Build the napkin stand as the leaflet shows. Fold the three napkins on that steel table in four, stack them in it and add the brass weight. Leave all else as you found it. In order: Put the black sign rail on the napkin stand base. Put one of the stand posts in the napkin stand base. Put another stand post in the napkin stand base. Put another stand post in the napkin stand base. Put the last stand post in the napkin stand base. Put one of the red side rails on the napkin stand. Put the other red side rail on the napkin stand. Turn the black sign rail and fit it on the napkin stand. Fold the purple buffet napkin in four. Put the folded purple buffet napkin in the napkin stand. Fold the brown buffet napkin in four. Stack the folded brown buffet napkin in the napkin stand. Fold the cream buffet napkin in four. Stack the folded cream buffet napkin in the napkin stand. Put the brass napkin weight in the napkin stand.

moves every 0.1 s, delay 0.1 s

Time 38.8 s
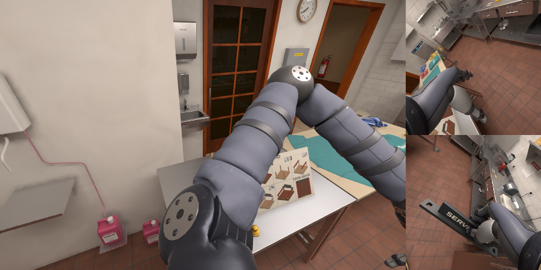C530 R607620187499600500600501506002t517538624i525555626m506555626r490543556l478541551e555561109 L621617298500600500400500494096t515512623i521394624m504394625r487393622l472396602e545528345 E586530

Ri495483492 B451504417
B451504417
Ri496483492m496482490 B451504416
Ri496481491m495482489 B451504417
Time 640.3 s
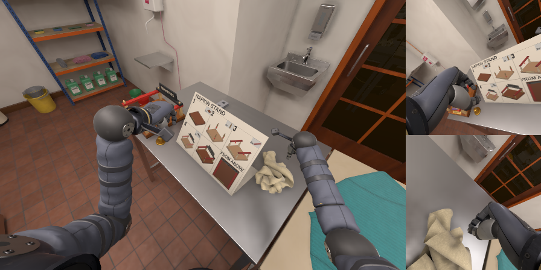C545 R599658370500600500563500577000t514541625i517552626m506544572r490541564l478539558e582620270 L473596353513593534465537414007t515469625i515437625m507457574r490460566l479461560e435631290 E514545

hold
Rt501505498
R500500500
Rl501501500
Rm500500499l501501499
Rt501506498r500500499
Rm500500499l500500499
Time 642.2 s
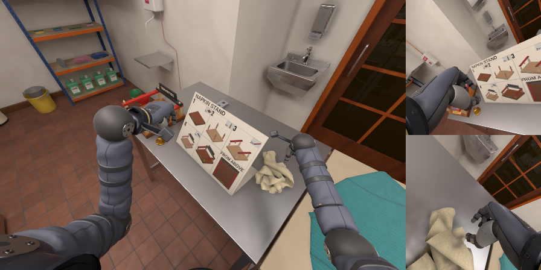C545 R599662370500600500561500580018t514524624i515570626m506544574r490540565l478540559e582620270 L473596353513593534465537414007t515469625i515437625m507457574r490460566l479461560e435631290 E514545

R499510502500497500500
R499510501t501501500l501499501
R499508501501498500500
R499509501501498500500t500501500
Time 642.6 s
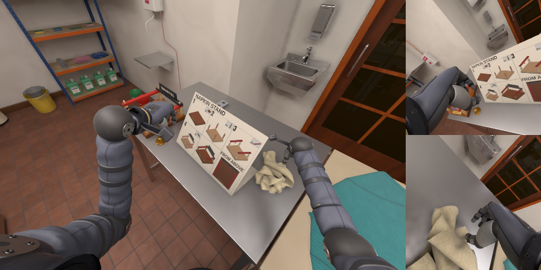C545 R598666371500600500558500582018t515524624i515571626m506544574r490540566l479539560e582620270 L473596353513593534465537414007t515469625i515437625m507457574r490460566l479461560e435631290 E514545

R500509501500498500500
R500508500
R500507500
R500508500i500499500
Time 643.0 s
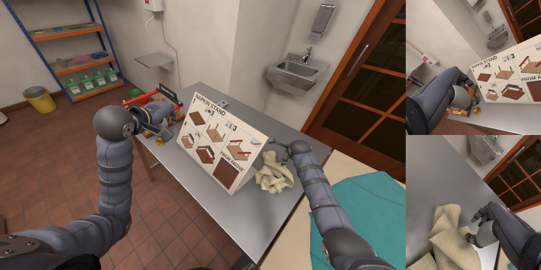C545 R598669371500600500556500583018t515525624i515571626m506544574r490540566l479539560e581620270 L473596353513593534465537414007t515469625i515437625m507457574r490460566l479461560e435631290 E514545

R500507500
R500507500
R499507499
R499505500
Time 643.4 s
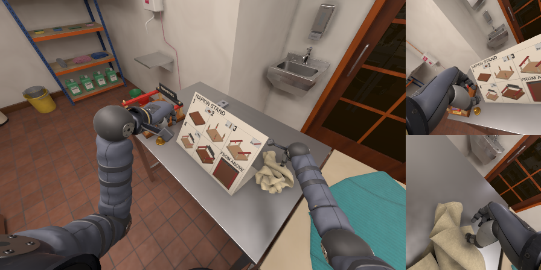C545 R598673371500600500556500583017t515525624i515570626m506544574r490540566l479539560e580621270 L473596353513593534465537414007t515469625i515437625m507457574r490460566l479461560e435631290 E514545

R500504500i500499499
hold
hold
hold
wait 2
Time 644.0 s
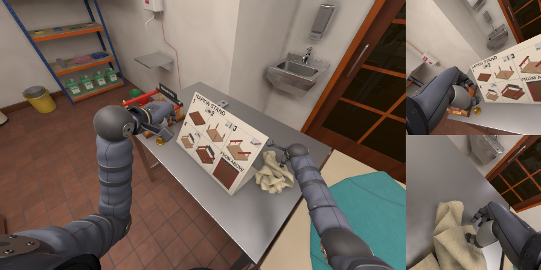C545 R598674371500600500556500583017t515525624i515569625m506544574r490540566l479539560e580621271 L473596353513593534465537414007t515469625i515437625m507457574r490460566l479461560e435631290 E514545

hold
Rt500505500i499496500
hold
Ri500496500
Rt500504500i500496500
Rt500504500i500496500
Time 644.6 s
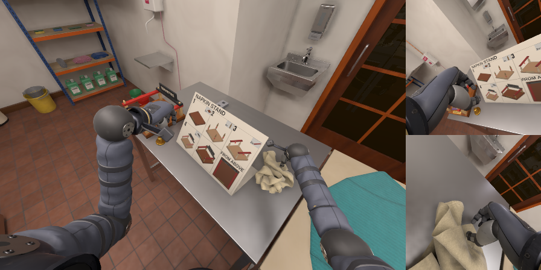C545 R598674371500600500556500583011t515529624i515566625m506544574r490540566l479539560e580621271 L473596353513593534465537414007t515469625i515437625m507457574r490460566l479461560e435631290 E514545

Ri500496500
Rt500504500i500495500
Rt500504500i500495500
Rt500504500i501495500
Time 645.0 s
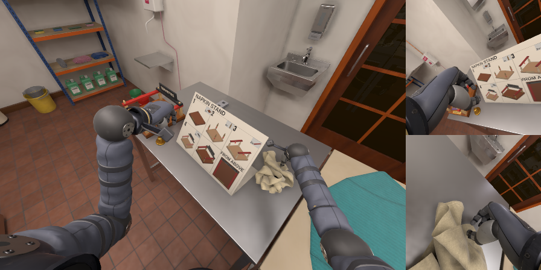C545 R598674372500600500556500583004t515534624i515561626m506544574r490540566l479539560e580621270 L473596353513593534465537414007t515469625i515437625m507457574r490460566l479461560e435631290 E514545

Rt500504500i501494500
Rt500504500i501494500
Rt500504500i501493499
Rt500504500i501493499
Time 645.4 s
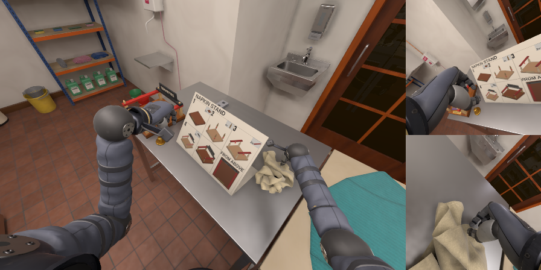C545 R598674372500600500556499583000t515538624i516555626m506544574r490540566l479539560e580621270 L473596353513593534465537414007t515469625i515437625m507457574r490460566l479461560e435631290 E514545

Rt500505500i501494499
Rt500505500
Rt500506500i500495499
Rt500507499
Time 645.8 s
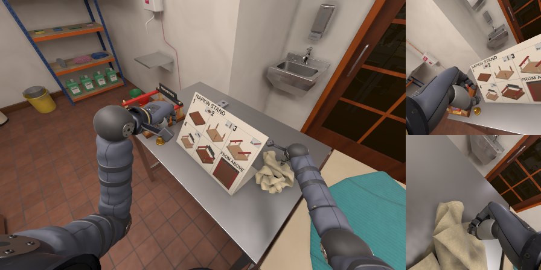C545 R598674372500600500556500583000t515541625i517552626m506544574r490540566l479539560e580621271 L473596353513593534465537414007t515469625i515437625m507457574r490460566l479461560e435631290 E514545

Rt501506497i501494498l500500499
Rt501512496i502488496m500500498r500500498l500500498
Rt502514495i503485494m500500497r500500497l501500497
Rm500500497
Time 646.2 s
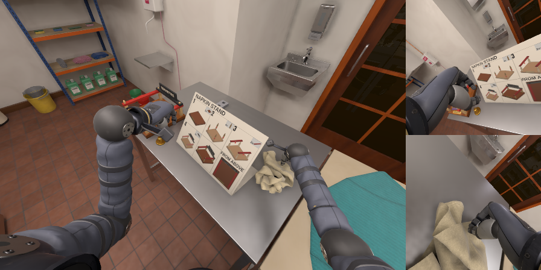C545 R598674372500600500556500583000t514542625i517552626m506544573r490540565l479539558e580621271 L473596353513593534465537414007t515469625i515437625m507457574r490460566l479461560e435631290 E514545

Rm500500497r500500497l501501497
Rm500500497r500500497
Rm500500497l500500498
Rm500500497r500500497l500500498
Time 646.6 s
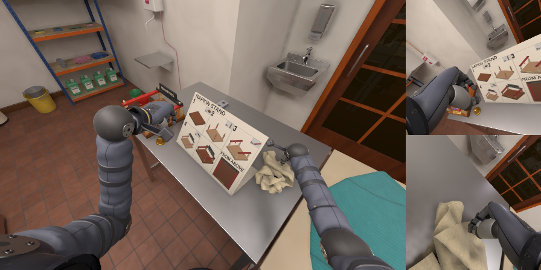C545 R598674372500600500556500583000t514542625i519551626m506544569r490540561l479540555e580621271 L473596353513593534465537414007t515469625i515437625m507457574r490460566l479461560e435631290 E514545

Rm500500497l500500498
Rm500500497r500501497l500501498
Rm500500497l500501498
hold
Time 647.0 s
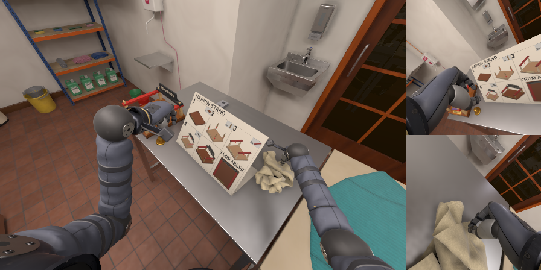C545 R598674371500600500556500583000t514542625i519551626m506544565r491540558l479540553e580621271 L473596353513593534465537414007t515469625i515437625m507457574r490460566l479461560e435631290 E514545

Rm500501498r499501499l500501499
hold
Rr499501499l500501499
Rr500501499
Rr500502499
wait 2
R500500500
R501498501499500501500
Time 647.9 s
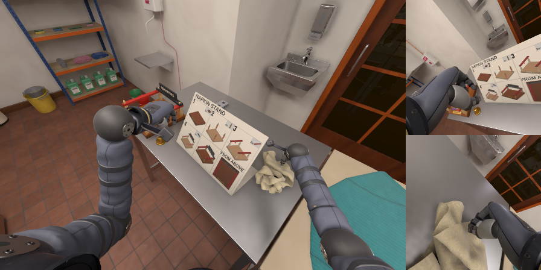C545 R598674371500600500556500583000t514542625i519551626m506545563r490543556l478542551e580621271 L473596353513593534465537414007t515469625i515437625m507457574r490460566l479461560e435631290 E514545

R502494502
R502490503499500501500
R502489503
R501490502499500501500
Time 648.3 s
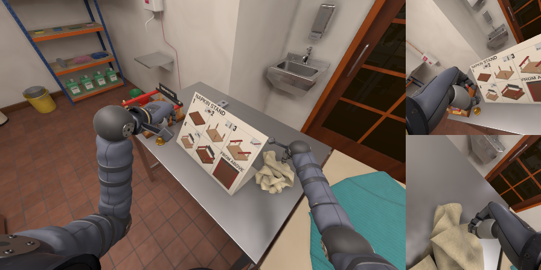C545 R599671372499600498556502583000t514542625i519551626m506545563r490543556l478542551e581620271 L473596353513593534465537414007t515469625i515437625m507457574r490460566l479461560e435631290 E514545

R501492502t502510496i500490496
R502494502499500500500m500500501r500500501l500500501
hold
R500499500t501509497i500491497m500500499r500500499l501500500
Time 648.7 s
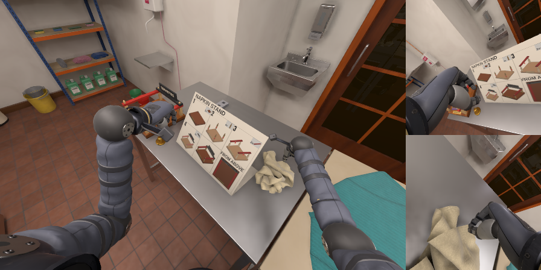C545 R599668373498600497556503583000t514542625i518552626m506545563r490543556l478542551e581618273 L473596353513593534465537414007t515469625i515437625m507457574r490460566l479461560e435631290 E514545

Rt501505498i500495498m500500501r500499501l501499501
Rm500499503r500499502l501499502
Rt501504498i501495498m500499504r500499503l500499503
Rl500500502
R500500500500497500500t501499499i500501500m500500503r500500502l500500502
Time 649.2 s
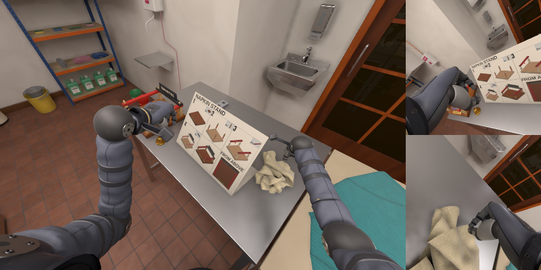C545 R599668373498600497556503583000t514541624i517552626m506544566r490542559l478541554e581618273 L473596353513593534465537414007t515469625i515437625m507457574r490460566l479461560e435631290 E514545

R501500499500492500500t501490500i499510501m500500505r500498503l500500503
R501500498500488500500t501484500i499516500m500500506r500499503l501498505
R502500498501484500500t500485500i499515500m500500505l501498503
R502500498501482500500t500491500i499509500m500500502r500500502l501499503
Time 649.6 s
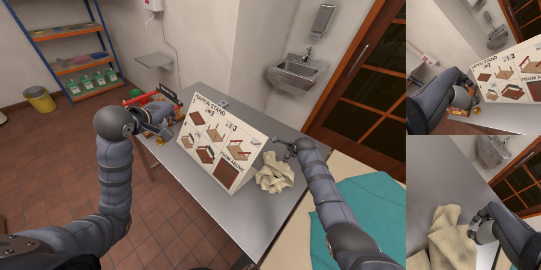C545 R599668373499600497544503590008t515530624i516563626m506544572r490541562l479539558e583618272 L473596353513593534465537414007t515469625i515437625m507457574r490460566l479461560e435631290 E514545

R502500498501483500500t500497500m500500501r500500502
R501499498501483501500i499501500m500500501r500500502l500500501
R501499498501483501500r500500502
R501499499500482500500
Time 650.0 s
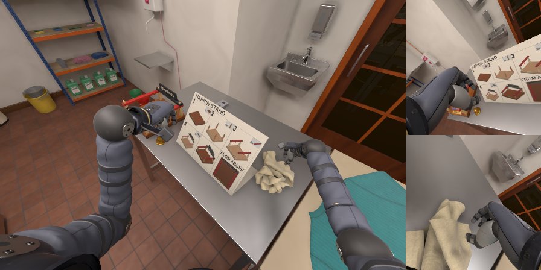C545 R600668372499600498519502598017t515525624i515569626m506544574r490541565l479539560e588617270 L473596353513593534465537414007t515469625i515437625m507457574r490460566l479461560e435631290 E514545

R502500498500482500500
R502500498501483500500t500501500
R502500498501483500500
R502500498501482500500
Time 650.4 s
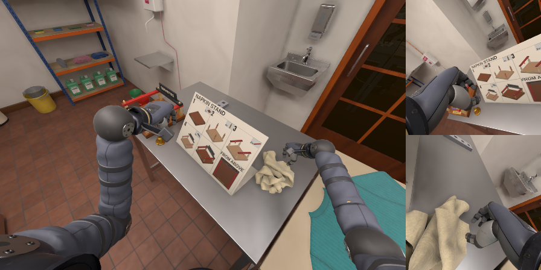C545 R601668371500600499496501600017t515525624i515569626m506544574r490540566l479539560e591615270 L473596353513593534465537414007t515469625i515437625m507457574r490460566l479461560e435631290 E514545

R501500498500482500500
R501499499500483500500
R501500499501483500500
R501502499501487500500
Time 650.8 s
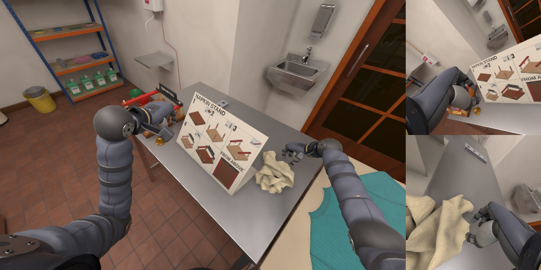C545 R601668371500600499470501595016t515525624i515569626m506544574r490540566l479539560e593611272 L473596353513593534465537414007t515469625i515437625m507457574r490460566l479461560e435631290 E514545

R500505499500491500500
R500506499
R500508499
R501508500500500500500
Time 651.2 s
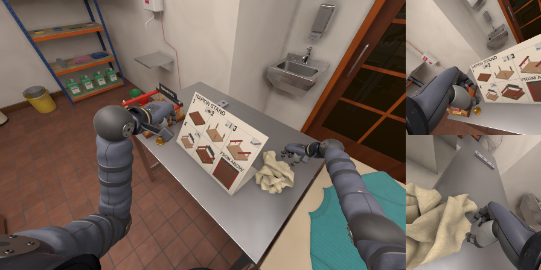C545 R602670370500600500456500590016t515526624i515569626m506544574r490540566l479539560e593609275 L473596353513593534465537414007t515469625i515437625m507457574r490460566l479461560e435631290 E514545

R501506500
R500505500
R499506500
R499505500i500499499
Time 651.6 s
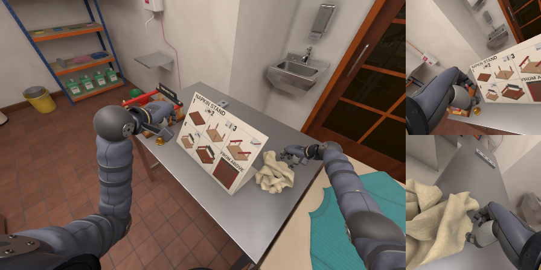C545 R602673370500600500456500590016t515526624i515569626m506544574r490540566l479539560e592608276 L473596353513593534465537414007t515469625i515437625m507457574r490460566l479461560e435631290 E514545

R500504500
Ri500499500
hold
Rt500505499i500495499m500500499r500500499l500500499
Rt501510498i501491498m500500497r500500497l501500497
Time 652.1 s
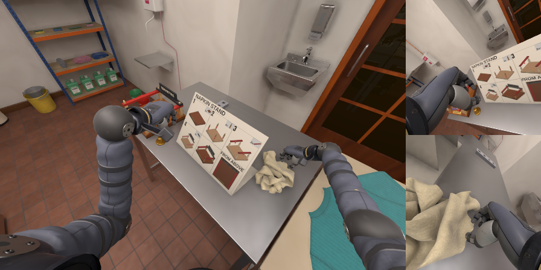C545 R602674370500600500456500590015t515526624i515568625m506544574r490540566l479539560e591608277 L473596353513593534465537414007t515469625i515437625m507457574r490460566l479461560e435631290 E514545

Rt501508498i501493498
Rt500503500i500498500m500500497r500500497
Rt500498501m500500497r500500497l500500497
Ri499502501m500500497r500501498l500501498
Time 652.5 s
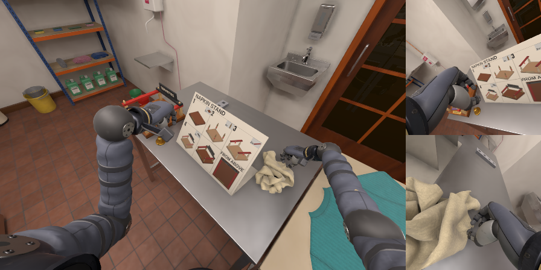C545 R602674370500600500456500590004t516534622i516561624m507544571r490540563l479539557e591608277 L473596353513593534465537414007t515469625i515437625m507457574r490460566l479461560e435631290 E514545

hold
Rm499500500r500501501l500501501
Rt500501500i500498500m500500501
Rt500506499i501494499m500500499r499500500l500501500
Rt500508498i501492498m500500497r499500497l500500498
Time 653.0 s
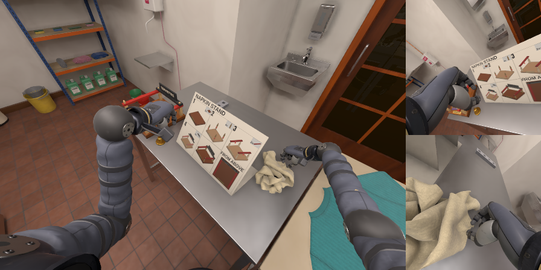C545 R602674370500600500456500590005t516533623i516561625m506544569r490541561l479540556e591608277 L473596353513593534465537414007t515469625i515437625m507457574r490460566l479461560e435631290 E514545

hold
Rt500505499i500496499m500500497l500501498
Rm500500497r500501498l500501498
Ri500497499m500501498r500501498l500501498
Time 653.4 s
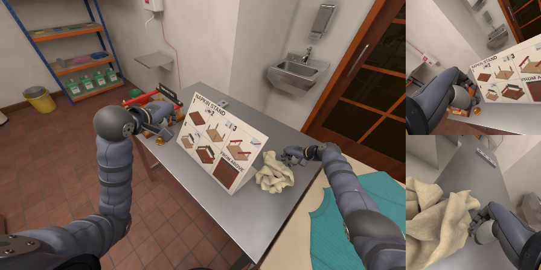C545 R602674370500600500456500590000t516539622i516555623m506544566r490541559l478541554e591608277 L473596353513593534465537414007t515469625i515437625m507457574r490460566l479461560e435631290 E514545

Rt500503499i500496499m500501498r500501498
Rt500504499r500501498l500500499
hold
Ri501496499
Ri501495499
hold
Rt500505499
hold
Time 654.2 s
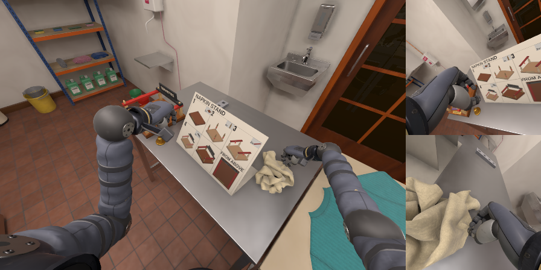C545 R602674370500600500456500590000t516539623i517555624m507545563r490543556l478541551e591608277 L473596353513593534465537414007t515469625i515437625m507457574r490460566l479461560e435631290 E514545

R500500500t500506499i500495498
R500499500
R500496500t500506498i501494498
R500494500i501493498
R500492500
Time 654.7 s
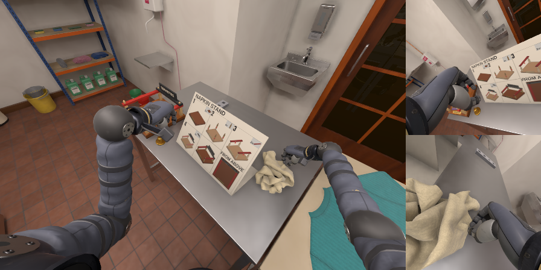C545 R602674370500600500456500590000t515540623i516555624m507545563r490543556l478541551e591608277 L473596353513593534465537414007t515469625i515437625m507457574r490460566l479461560e435631290 E514545

R500491499
R500490499500501500500t500507498
R500487499500503500500
R500484499500504500500
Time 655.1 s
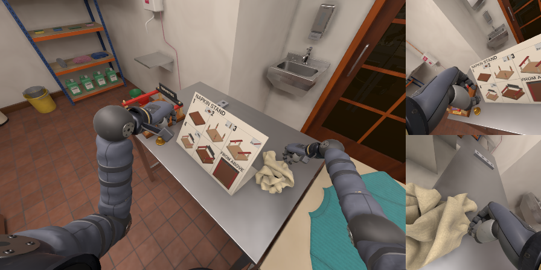C545 R602669370500600500457500591000t515540623i516555624m507545563r490543556l478541551e593609275 L473596353513593534465537414007t515469625i515437625m507457574r490460566l479461560e435631290 E514545

R499483498500505500500i501492498e509502491
R499483499500505500500i501492497
R500484498500505501500t501508498
R500486498500505501500
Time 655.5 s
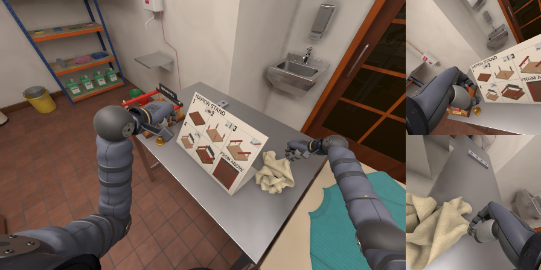C545 R601662370500600500464500593000t515540623i516554625m507545563r490543556l478541551e596610271 L473596353513593534465537414007t515469625i515437625m507457574r490460566l479461560e435631290 E514545

R500488499500504500500
R500491500500503500500
hold
Ri502491497
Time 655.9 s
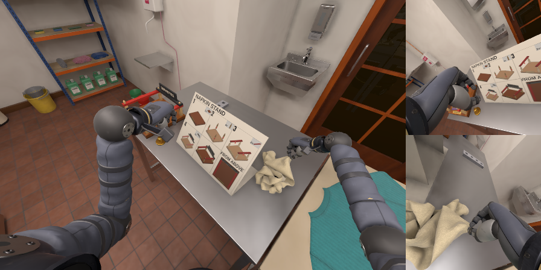C545 R602657369500600500469500595000t515541624i516555625m507545563r490543556l478541551e597611269 L473596353513593534465537414007t515469625i515437625m507457574r490460566l479461560e435631290 E514545

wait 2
Rt500508497
R500497499t500511496i501487495
R500491498501501500500t501513495i502486494
R501483497502502500500
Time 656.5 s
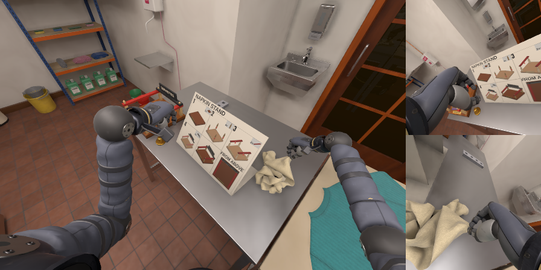C545 R601657369500600500469500595000t516540624i517555625m507545563r490543556l478541551e597611269 L473596353513593534465537414007t515469625i515437625m507457574r490460566l479461560e435631290 E514545

R502474495502502500500
R502469494503503501500
R502467494503503501500
R502467494503503501500
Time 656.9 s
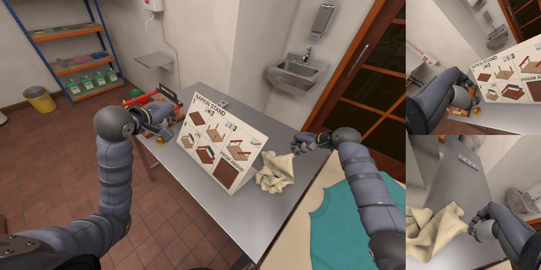C545 R602647367499600504473496596000t516541624i517555625m507545563r490543556l478541551e601611266 L473596353513593534465537414007t515469625i515437625m507457574r490460566l479461560e435631290 E514545

R502467495503503501500
R502468494503503501500
R502467494503503501500
R502467494503504501500
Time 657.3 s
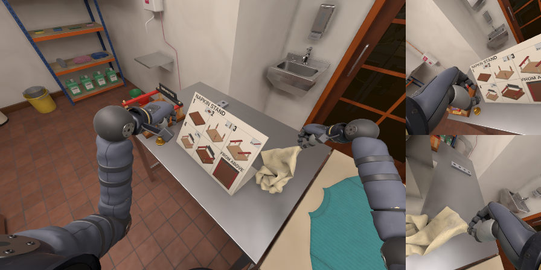C545 R603633365499600509477491597000t516541624i517555625m507545563r490543556l478541551e604610263 L473596353513593534465537414007t515469625i515437625m507457574r490460566l479461560e435631290 E514545

R502467494503504501500
R502467494503503501500
R502467494503502501500
R501467493504502501500
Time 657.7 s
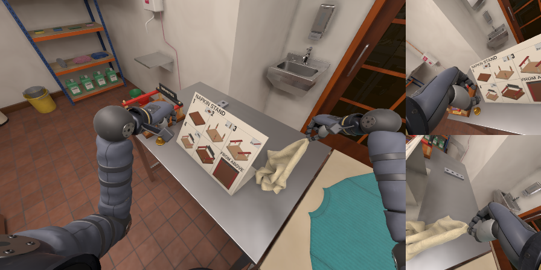C545 R604620363498599513482487598000t516541624i517555625m507545563r490543556l478541551e608607261 L473596353513593534465537414007t515469625i515437625m507457574r490460566l479461560e435631290 E514545

R501468493504502501500
R501467493504502501500
R501467493504501500500
R501468493504501500500
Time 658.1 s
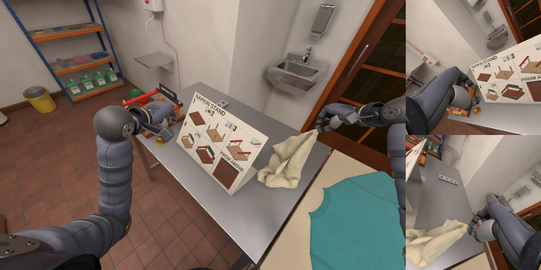C545 R604604360497598520486480597000t516541624i517555625m507545563r490543556l478541551e610605261 L473596353513593534465537414007t515469625i515437625m507457574r490460566l479461560e435631290 E514545

R501468492505502501500
R500467492505502501500
R500467493504502501500
R501467493504502501500
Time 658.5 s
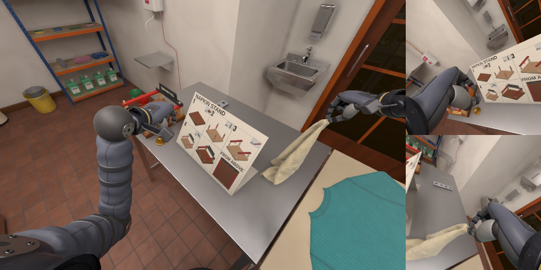C545 R604590357497596527489473596000t516541624i517555625m507545563r490543556l478541551e613601261 L473596353513593534465537414007t515469625i515437625m507457574r490460566l479461560e435631290 E514545

R501468493504502500500
R501468492504502500500
R500467491504501501500
R498468491504501501500
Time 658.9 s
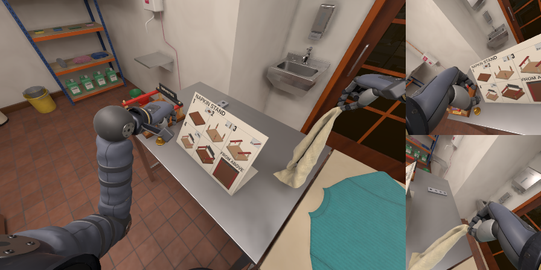C545 R605575354498595533492467594000t516540624i517555625m507545563r490543556l478541551e615596263 L473596353513593534465537414007t515469625i515437625m507457574r490460566l479461560e435631290 E514545

R497469490504501501500
R496469489504501501500
R495470487504501500500
R493470486504500500500
